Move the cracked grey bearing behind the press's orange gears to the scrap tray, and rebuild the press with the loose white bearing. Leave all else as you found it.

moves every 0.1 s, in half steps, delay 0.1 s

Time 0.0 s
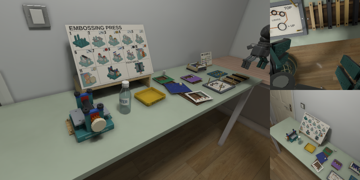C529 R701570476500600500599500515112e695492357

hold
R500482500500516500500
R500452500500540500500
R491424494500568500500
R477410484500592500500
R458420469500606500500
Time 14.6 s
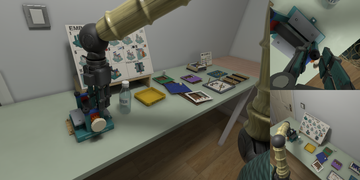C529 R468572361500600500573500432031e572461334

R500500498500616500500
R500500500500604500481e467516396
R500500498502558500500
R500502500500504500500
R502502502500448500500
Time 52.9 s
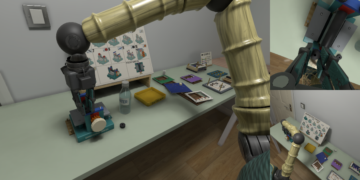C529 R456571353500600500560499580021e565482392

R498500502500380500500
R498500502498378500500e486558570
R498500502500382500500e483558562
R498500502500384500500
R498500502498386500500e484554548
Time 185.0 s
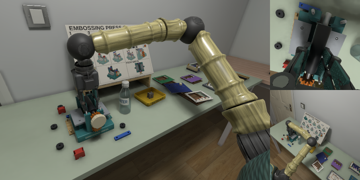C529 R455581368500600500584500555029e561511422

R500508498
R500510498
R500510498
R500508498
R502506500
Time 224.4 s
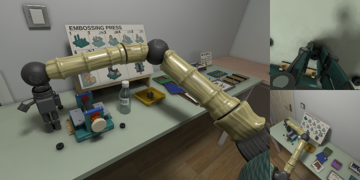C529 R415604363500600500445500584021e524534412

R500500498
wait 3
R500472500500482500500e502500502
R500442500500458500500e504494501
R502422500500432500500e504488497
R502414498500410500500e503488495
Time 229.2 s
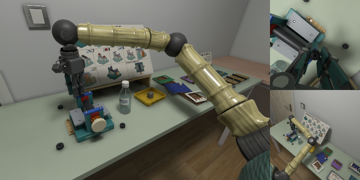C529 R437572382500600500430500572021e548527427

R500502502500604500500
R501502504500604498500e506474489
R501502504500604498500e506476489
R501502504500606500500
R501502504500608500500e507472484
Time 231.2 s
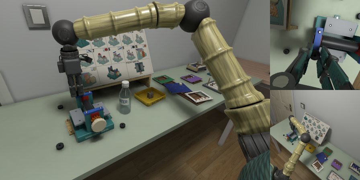C529 R437572382500600500541500409021e554495404

R503504504502540498500e495418383
R503504504502542498500e488412352
R503504504504542497500e480424341
R503504504504542497500e472444340
R503504504504542497500e466462344
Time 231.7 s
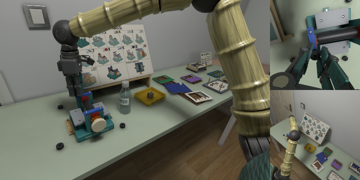C529 R438572382499600498503498400021e551476369

R503504506504540497500e462476352
R503502506504526497500e470490402
hold
hold
R503502506502498500511e495500485
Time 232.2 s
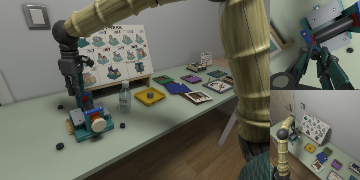C529 R438572382500600499483499401021e546473350

R503500506502490500500e494500477
R500500502504460499500
R499498496502428500500
R499498496500408500500
R500498500500396500500
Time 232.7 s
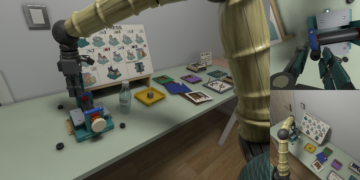C529 R438572382500600500530500405032e548473355

R500500498500386500500e521514586
R500500498500384500500e521520594
R500500500500382500500
R500500500500382500500e515530587
R500498498500382500500
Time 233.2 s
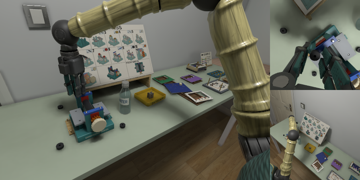C529 R438572382500600500599500484032e553479378

R500500500500384500500e508540580
R500500500500382500500
R500500500500382498500e503544573
R500500498500384500500
R500502500500386500500e500544559
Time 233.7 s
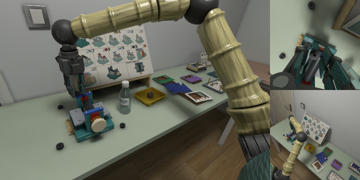C529 R437572382500600500558500582032e554490398

R502500498500388500500
R500500498500388500500e497546549
R500500498500386498500
R500500500500388498500e493544542
R500500500500388500500
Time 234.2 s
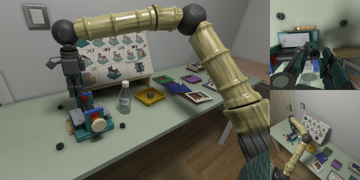C529 R437572382500600500456500590032e553502411

R500500500500390500500e494540536
R500500498500392500500
R500502498500392500500
R500500498500392500500e492538526
R500498500500394500500
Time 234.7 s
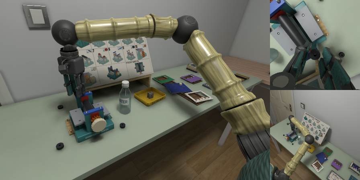C529 R437572382500600500400500509032e552512419

R500502500500394500500e492536522
R500500498500394500500
R500500498500392500500e491532518
R500500498500392500500
R500500500500394500500e490530514
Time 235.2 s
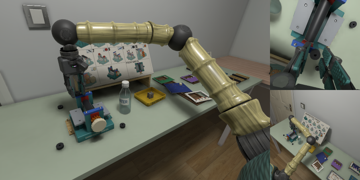C529 R437572382500600500440500420032e550521424

R500500500500396500500
R500500498500398500500e490528512
R500500498500398500480
R500500498500428500500
R502500498
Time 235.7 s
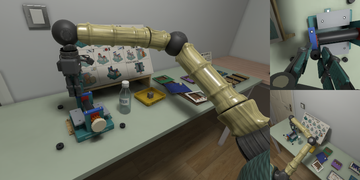C529 R437572382500600500524500403022e548527427

R500500500502524500500e500498498
R500500500502572500500
R500502500500598500500
R500500500500606500500e508474488
R500500500500606500500
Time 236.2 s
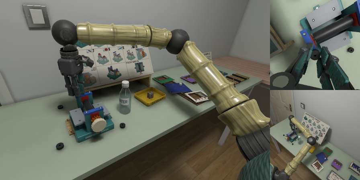C529 R437572382500600500463500407021e549523425

R500500500500606500500e508472486
R500500500502606500500
R500500500500608500500e507472484
R500500500500608500500
R500500500500608500500e507468481
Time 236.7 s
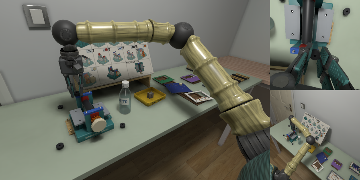C529 R437572382500600500402500482021e551515421

R500500500500608500500
R500500500500608500500e506464475
R500500500500608500500
R500500500500608500500e505464471
R500500500500608498500
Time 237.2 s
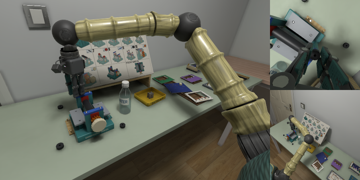C529 R437572382499600500434500575021e553505414

R500502500500608498500e502462465
R500500500502610498500e502462463
R500500500500612498500
R500502500500612500500e502458453
R500502500502614500500
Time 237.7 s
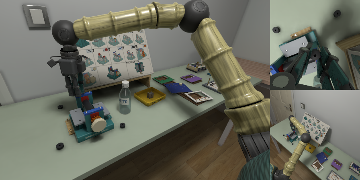C529 R438572382500600500531500595021e554494403

R500502500500616500500e498456443
R500502500500618500500
R500502502500618498500e494458432
R500502500502618498500e491462428
R500502500502618498500
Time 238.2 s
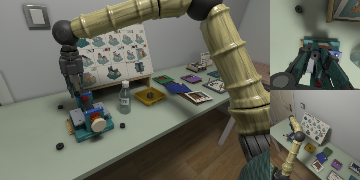C529 R438572382500600499599500514021e554483386

R500502502502618498500e487464417
R500502502502618498500
R500502502502618498500e482472408
R500502502502620498500
R500502500502620498500e475484403
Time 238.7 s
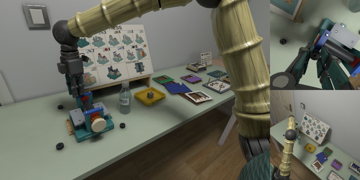C529 R437572382499600499555500417021e550474363

R500502500502618498500
R500502502502610498500e470496410
R500502502502568498500
R500502502502524498500
hold
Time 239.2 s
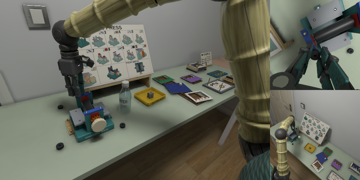C529 R437572382499600499483499401021e545473345

hold
R500500502502496500510
R500498502502488500500e495500485
R500498500502458500500e499500496
R499500494500428500500
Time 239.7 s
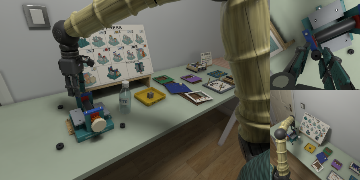C529 R438572382500600500496500400031e545473344

R500500498500410500500
R500500502500396500500e523506581
R500500498500386500500
R502500498500382500500e523518593
R502500500500382500500
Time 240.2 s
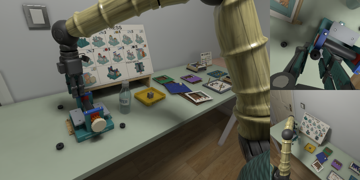C529 R438572382500600500582500443031e550475366

R500500500500384500500e516528591
R500500500500382500500
R500500500500382500500e509536584
R500500500500382498500
R500500500500382500500e505542572
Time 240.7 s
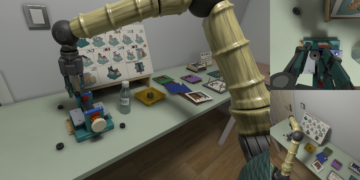C529 R437572382500600500588500548031e554484388

R500500498500382500500
R500500500500386500500e501546563
R500500498500388500500
R500500500500388500500e497546553
R500498498500388500500
